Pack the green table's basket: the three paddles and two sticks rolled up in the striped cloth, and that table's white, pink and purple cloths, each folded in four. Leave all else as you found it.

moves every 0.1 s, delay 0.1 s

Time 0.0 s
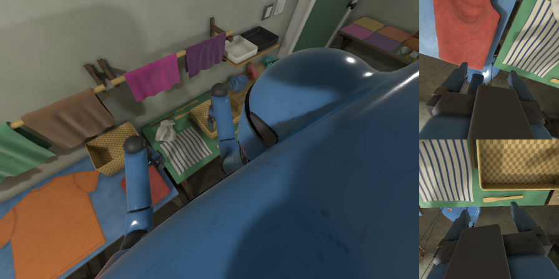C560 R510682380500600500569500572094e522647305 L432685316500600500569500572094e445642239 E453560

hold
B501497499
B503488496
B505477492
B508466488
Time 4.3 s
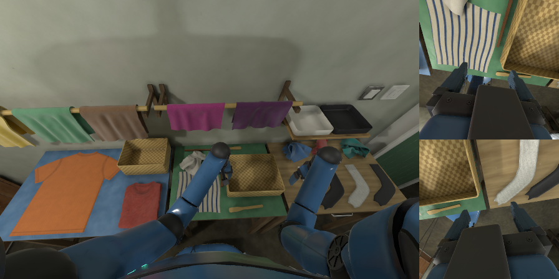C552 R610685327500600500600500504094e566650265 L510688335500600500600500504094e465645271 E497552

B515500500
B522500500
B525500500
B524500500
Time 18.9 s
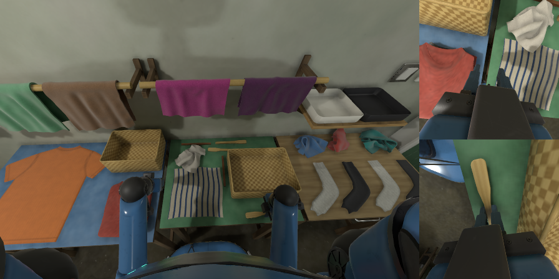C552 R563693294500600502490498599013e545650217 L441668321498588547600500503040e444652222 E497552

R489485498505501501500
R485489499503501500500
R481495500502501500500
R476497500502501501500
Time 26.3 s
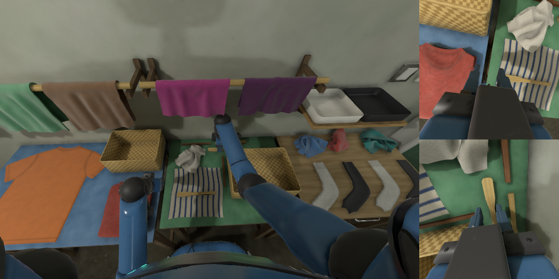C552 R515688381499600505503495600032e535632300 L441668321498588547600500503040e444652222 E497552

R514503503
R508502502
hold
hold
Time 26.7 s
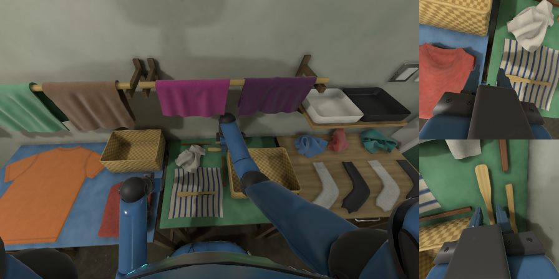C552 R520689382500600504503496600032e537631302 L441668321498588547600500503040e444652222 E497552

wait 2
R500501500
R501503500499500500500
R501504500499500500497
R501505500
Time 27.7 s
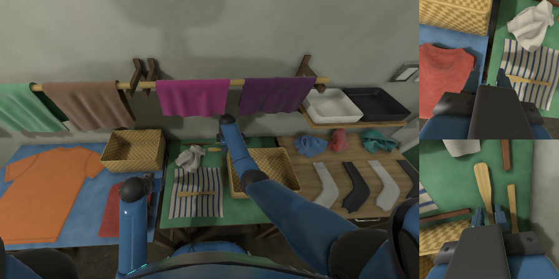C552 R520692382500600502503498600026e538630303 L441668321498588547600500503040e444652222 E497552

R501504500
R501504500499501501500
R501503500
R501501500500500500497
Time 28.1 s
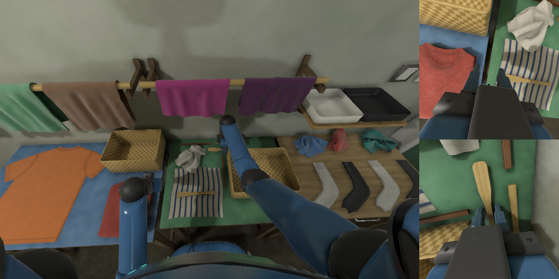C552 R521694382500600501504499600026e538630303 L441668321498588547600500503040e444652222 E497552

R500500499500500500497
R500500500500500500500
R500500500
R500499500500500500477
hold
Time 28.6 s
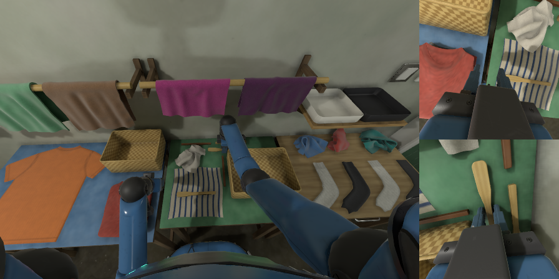C552 R521695382499600501504499600023e538629303 L441668321498588547600500503040e444652222 E497552

hold
hold
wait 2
R499496500501500500500
R499492500503500499500
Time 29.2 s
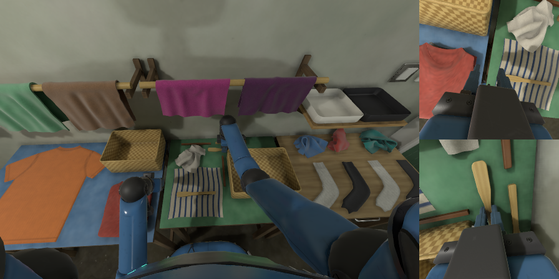C552 R521694382499600501504499600013e538629303 L441668321498588547600500503040e444652222 E497552

R498489499504500499500
R495488499504499500500
R488487499504499500500
R480487498504499500500
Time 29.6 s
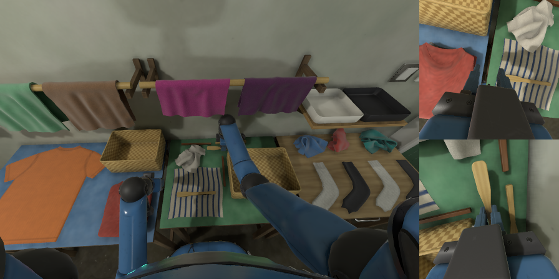C552 R520690382500600507503493600013e538632300 L441668321498588547600500503040e444652222 E497552

R470488497505499500500
R463487497505498500500
R464488497504498500500
R468490495504499500500
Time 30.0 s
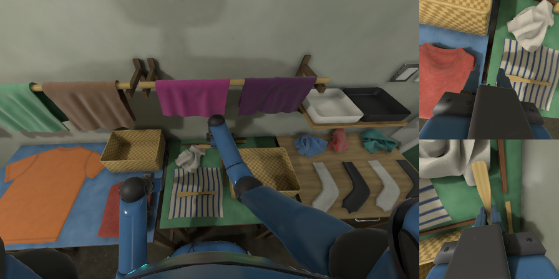C552 R507685381500599514501486599013e532633297 L441668321498588547600500503040e444652222 E497552

R475492490503499501500
R482494484502499501500
R487495476502499500500
R489496469502499500500
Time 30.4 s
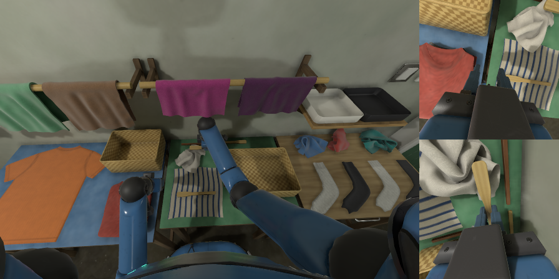C552 R495681375499598519500481598013e528635294 L441668321498588547600500503040e444652222 E497552

R490497466
R491498465
R492500464499499499500
R492501464
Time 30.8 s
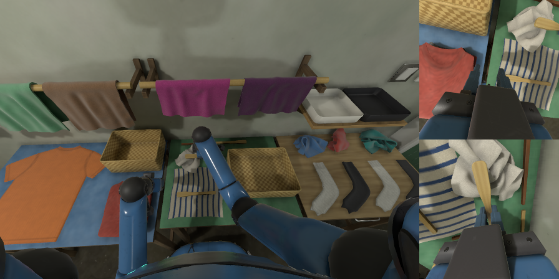C552 R490679360499598521499479598013e529642283 L441668321498588547600500503040e444652222 E497552

R492502462498499500500
R492503460497499500500
R493504459496500500500
R493505460496500500500
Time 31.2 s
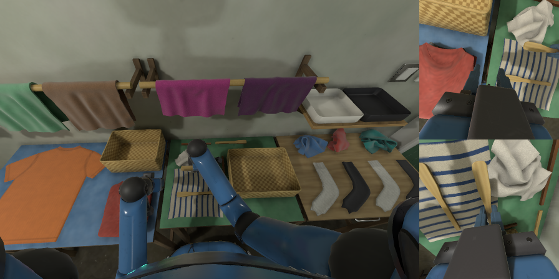C552 R486680343500598518497482598013e531647272 L441668321498588547600500503040e444652222 E497552

R494506462496499500500
R495506465495499499500
R496506471495500500500
R497507476495500500500
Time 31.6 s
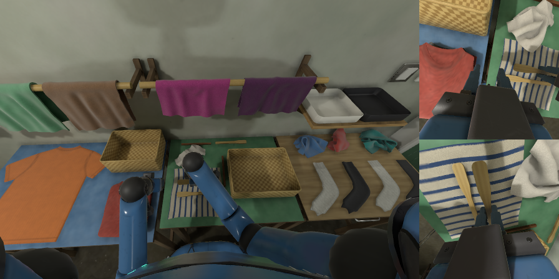C552 R484683327500599512496488599013e533650263 L441668321498588547600500503040e444652222 E497552

R498509481495500500500
R499510486495500500500
R500510490496500500500
R500509493496500500500
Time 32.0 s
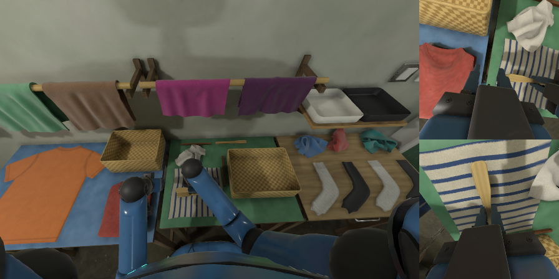C552 R483687319500600505497495600013e535651260 L441668321498588547600500503040e444652222 E497552

R500506496
hold
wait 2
R500500500
R500502500
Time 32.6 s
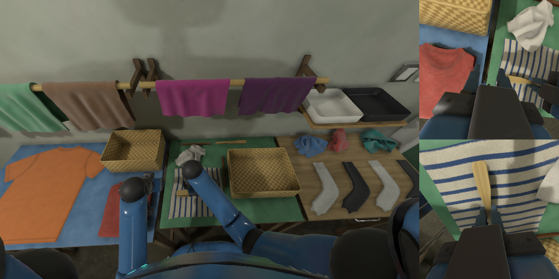C552 R483689318500600502497498600013e535651260 L441668321498588547600500503040e444652222 E497552

R500504500
R499504500
R499504500
R500504500
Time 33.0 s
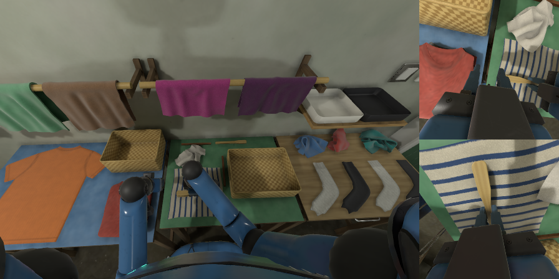C552 R483691318500600502497498600013e535651260 L441668321498588547600500503040e444652222 E497552

hold
R500501500
hold
hold
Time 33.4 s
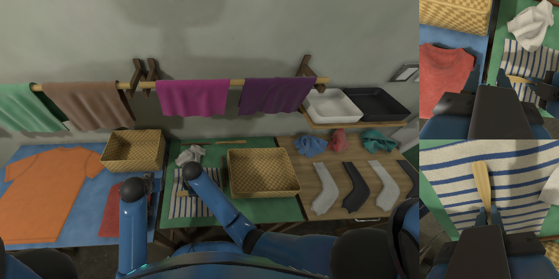C552 R483692318500600502497498600013e536651259 L441668321498588547600500503040e444652222 E497552

hold
R500499500500500500511
hold
hold
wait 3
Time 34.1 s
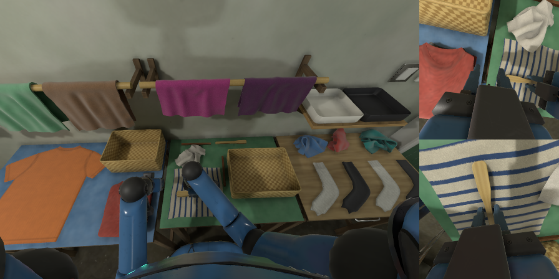C552 R483692318500600502497498600023e536651259 L441668321498588547600500503040e444652222 E497552

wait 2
R501494500501500500500
R501488500502499500504
R502487501503499500500
R502488503504500500500
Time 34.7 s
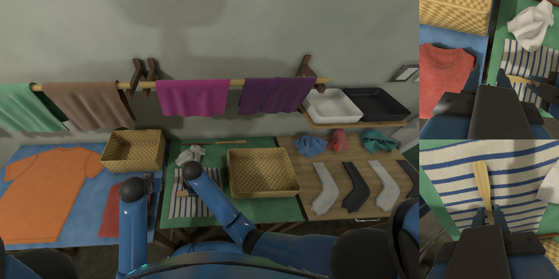C552 R483689318500600503496497600024e536651259 L441668321498588547600500503040e444652222 E497552

R503491506504500500500
R505494511503500500500
R509496519503500500500
R512497526504500500500
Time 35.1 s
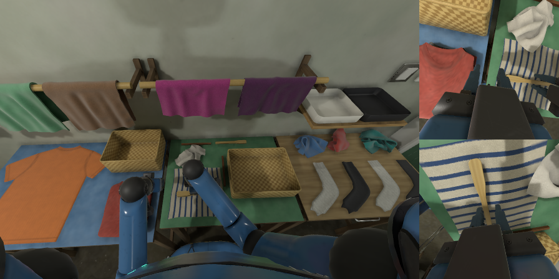C552 R484685321500600509496491600028e536651259 L441668321498588547600500503040e444652222 E497552

R514497531504500500500
R516497535504500500503
R517497539504500500500
R517498541504500500500
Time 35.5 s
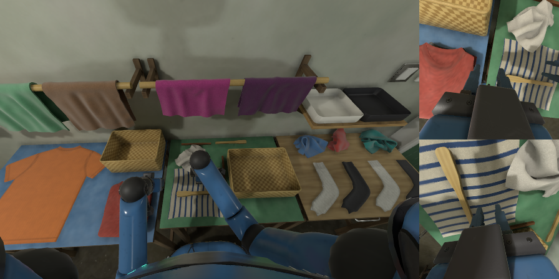C552 R490684332500599514496486599028e536650264 L441668321498588547600500503040e444652222 E497552

R517498542504500500500
R518498540503500500503
R517498538
R515499536502500500500
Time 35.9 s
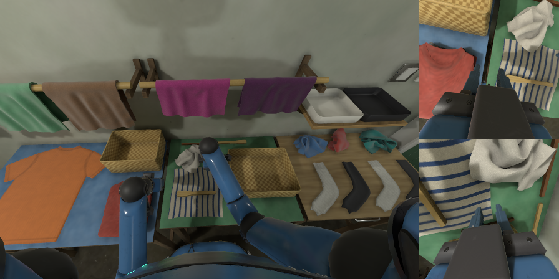C552 R499683352500598519496481598031e535647273 L441668321498588547600500503040e444652222 E497552

R514500533
R513501532
R511501532500501500500
R511502531
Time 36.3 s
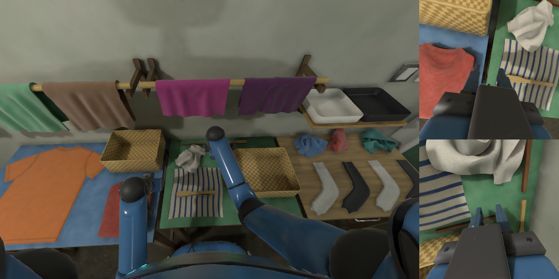C552 R506683368499598520496480598031e535643283 L441668321498588547600500503040e444652222 E497552

R511503530500500500500
R511504528
R513503525500500500500
R516503522499500500500
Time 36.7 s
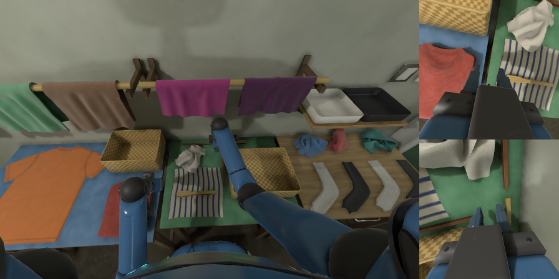C552 R511685381500598520496480598031e535636294 L441668321498588547600500503040e444652222 E497552

R520504519
R524505516499500500500
R528505513
R530504512499500500500
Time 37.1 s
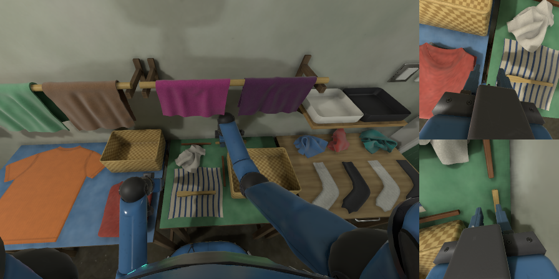C552 R520687390500598518496482598031e538631302 L441668321498588547600500503040e444652222 E497552

R526504510
R520503508
R511502503
hold
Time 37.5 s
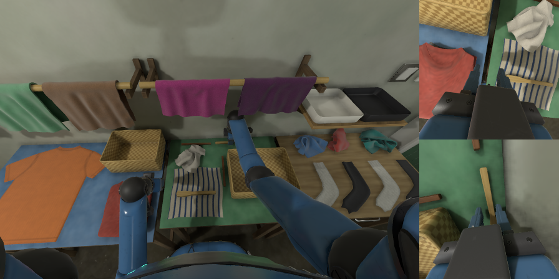C552 R531689394499599516496484599031e542628305 L441668321498588547600500503040e443652222 E497552

R500499500
hold
R500500500500500500497
R500502501
R500504501499500500500
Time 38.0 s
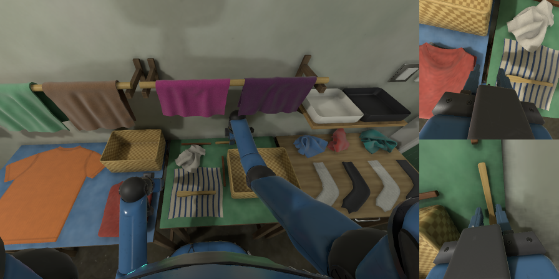C552 R532689395499599517496483599031e543628306 L441668321498588547600500503040e444652222 E497552

R500504501
R500504501
R501505501
R501505501499500500496
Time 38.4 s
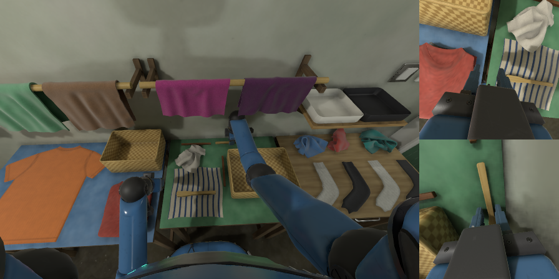C552 R532691395499599516496484599028e543627307 L441668321498588547600500503040e444652222 E497552

R500505501
R500505501
hold
hold
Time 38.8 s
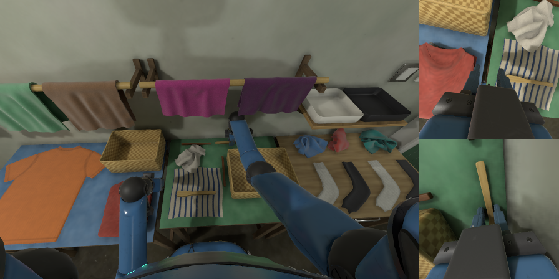C552 R532694396499599515496485599024e542625308 L441668321498588547600500503040e444652222 E497552

hold
R500500500
hold
R500499500500500500476
hold
R500500500
hold
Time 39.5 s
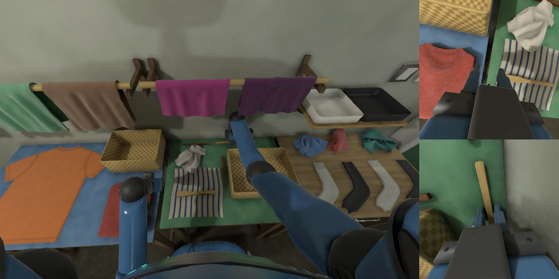C552 R532694396499599515496485599024e543625308 L441668321498588547600500503040e444652222 E497552

hold
hold
hold
hold
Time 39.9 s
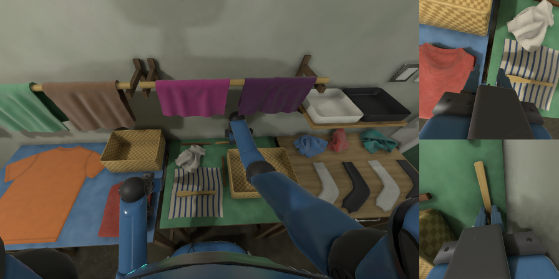C552 R532694396500599515496485599013e543625309 L441668321498588547600500503040e444652222 E497552

R499496498
R499492497501501500500
R498489497502501500500
R496488495502500500500
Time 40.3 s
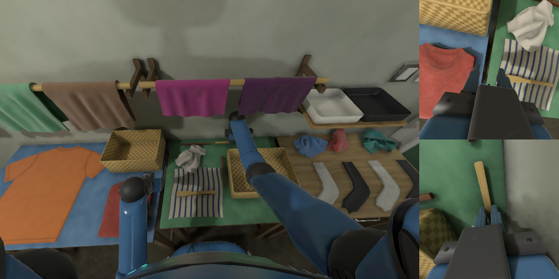C552 R532693395499599515496485599013e542626307 L441668321498588547600500503040e444652222 E497552

R490489493502500500500
R483490492502500500500
R473490492502500500500
R463490490
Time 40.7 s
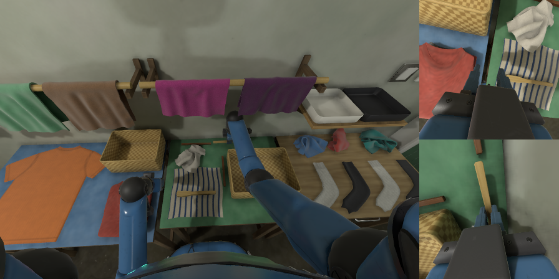C552 R527687393500598519497481598013e541631303 L441668321498588547600500503040e443652222 E497552

R458491488501500500500
R457491487502500500500
R461492486
R467493484
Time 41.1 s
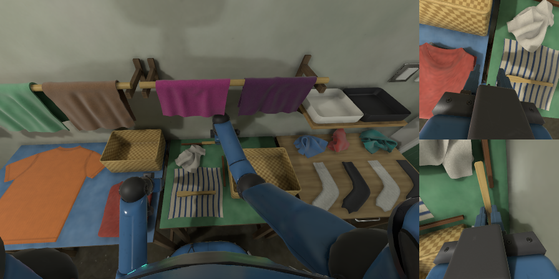C552 R510683388500598521497479598013e533632299 L441668321498588547600500503040e444652222 E497552

R474494480
R479494476
R482495473
R485496469
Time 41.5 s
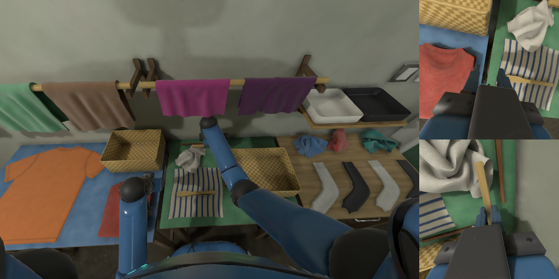C552 R497680379500598522497478598013e529635294 L441668321498588547600500503040e444652222 E497552

R487496466
R488497465
R490499464
R491501462
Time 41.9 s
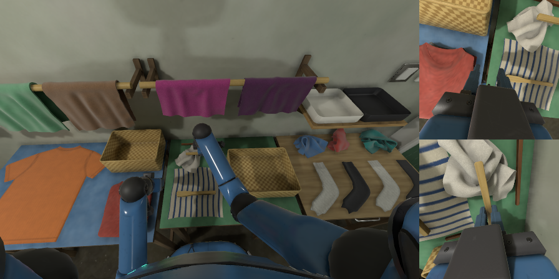C552 R491679365500598522497478598013e528641284 L441668321498588547600500503040e444652222 E497552

R492502459499500500500
R492502457498500500500
R492503457497500500500
R493503457496500500500
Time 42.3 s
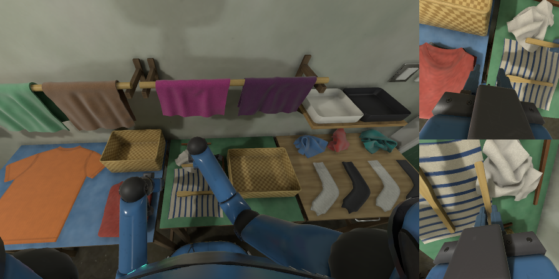C552 R487679347500598521497479598013e530646272 L441668321498588547600500503040e444652222 E497552

R495504459496500500500
R496504463497500500500
R496504469497500500500
R497505475497500500500
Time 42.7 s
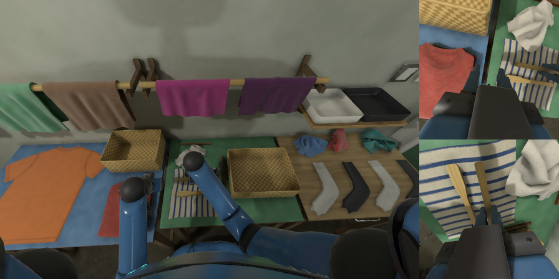C552 R484681329500599517497483599013e534650262 L441668321498588547600500503040e444652222 E497552

R498507482497500500500
R499509486497500500500
R500509490497499500500
R500508493
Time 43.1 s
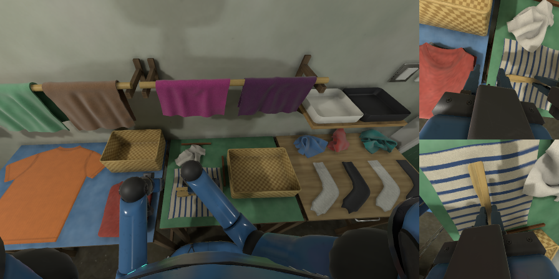C552 R483684320500599512497488599013e536651258 L441668321498588547600500503040e444652222 E497552

R500505496499500500500
R500502498
hold
hold
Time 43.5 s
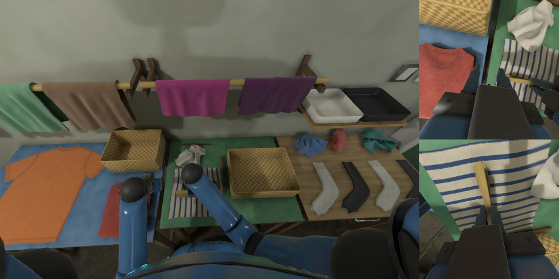C552 R483686318500599510497490599013e537651257 L441668321498588547600500503040e444652222 E497552

R500500500
R500502500499500500500
R500503500498500500500
R500503500498500500500
R500504500
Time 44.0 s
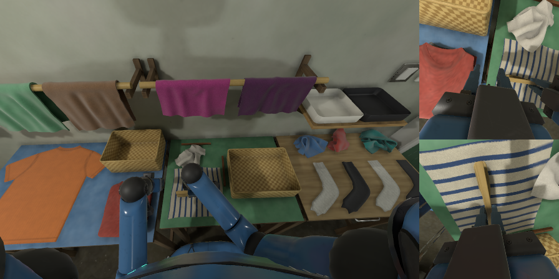C552 R483687318500600509497491600013e536651258 L441668321498588547600500503040e444652222 E497552

R500504500499500500500
R500504500498500500500
R500503500498500500500
R500502500
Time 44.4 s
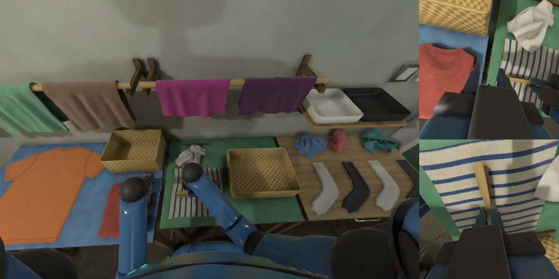C552 R483689318500600506497494600013e536651258 L441668321498588547600500503040e444652222 E497552

hold
hold
R500501500500500500511
hold
